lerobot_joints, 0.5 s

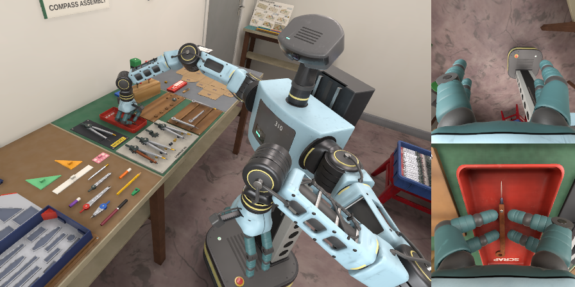R joints -66 126 24 57 131 -62 -56, 499 -548 -6, 0 0 -100, 76 65 0, 12, tips 19 -14 108, 19 14 108, -19 14 109, -19 -14 109. L joints 91 72 -62 121 106 -114 142, 369 289 224, 1 0 -100, 0 -100 0, 112, tips 19 66 131, 19 -66 131, -19 -66 131, -19 66 131. Torso joints 616. Base. Camera 597 520 731, -37 -69 -62, -91 39 11
{"right_j1.pos": -66.1, "right_j2.pos": 125.7, "right_j3.pos": 23.7, "right_j4.pos": 57.5, "right_j5.pos": 130.8, "right_j6.pos": -62.0, "right_j7.pos": -56.2, "right_grip.pos": 11, "right_thumb_x.pos": 18.6, "right_thumb_y.pos": -14.4, "right_thumb_z.pos": 108.5, "right_index_x.pos": 18.6, "right_index_y.pos": 13.7, "right_index_z.pos": 108.3, "right_middle_x.pos": -18.6, "right_middle_y.pos": 14.2, "right_middle_z.pos": 108.7, "right_ring_x.pos": -18.6, "right_ring_y.pos": -13.8, "right_ring_z.pos": 108.9, "left_j1.pos": 91.0, "left_j2.pos": 72.3, "left_j3.pos": -61.6, "left_j4.pos": 121.0, "left_j5.pos": 106.1, "left_j6.pos": -114.3, "left_j7.pos": 142.2, "left_grip.pos": 100, "left_thumb_x.pos": 18.6, "left_thumb_y.pos": 66.1, "left_thumb_z.pos": 131.1, "left_index_x.pos": 18.6, "left_index_y.pos": -66.4, "left_index_z.pos": 131.0, "left_middle_x.pos": -18.6, "left_middle_y.pos": -66.1, "left_middle_z.pos": 131.0, "left_ring_x.pos": -18.6, "left_ring_y.pos": 66.1, "left_ring_z.pos": 131.0, "t1.pos": 615.7, "forward.pos": 0.0, "left.pos": 0.0, "turn_left.pos": 0.0}

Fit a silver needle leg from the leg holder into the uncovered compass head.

{"right_j1.pos": -62.3, "right_j2.pos": 125.0, "right_j3.pos": 22.9, "right_j4.pos": 59.0, "right_j5.pos": 129.4, "right_j6.pos": -64.1, "right_j7.pos": -55.6, "right_grip.pos": 12, "right_thumb_x.pos": 18.6, "right_thumb_y.pos": -14.6, "right_thumb_z.pos": 109.2, "right_index_x.pos": 18.6, "right_index_y.pos": 14.6, "right_index_z.pos": 109.3, "right_middle_x.pos": -18.6, "right_middle_y.pos": 15.2, "right_middle_z.pos": 108.7, "right_ring_x.pos": -18.6, "right_ring_y.pos": -14.9, "right_ring_z.pos": 109.0, "left_j1.pos": 91.0, "left_j2.pos": 72.3, "left_j3.pos": -61.6, "left_j4.pos": 121.1, "left_j5.pos": 106.1, "left_j6.pos": -114.3, "left_j7.pos": 142.2, "left_grip.pos": 100, "left_thumb_x.pos": 18.6, "left_thumb_y.pos": 66.1, "left_thumb_z.pos": 131.0, "left_index_x.pos": 18.6, "left_index_y.pos": -66.1, "left_index_z.pos": 131.0, "left_middle_x.pos": -18.6, "left_middle_y.pos": -66.1, "left_middle_z.pos": 131.0, "left_ring_x.pos": -18.6, "left_ring_y.pos": 66.1, "left_ring_z.pos": 131.0, "t1.pos": 615.8, "forward.pos": 0.0, "left.pos": -0.1, "turn_left.pos": 0.0}
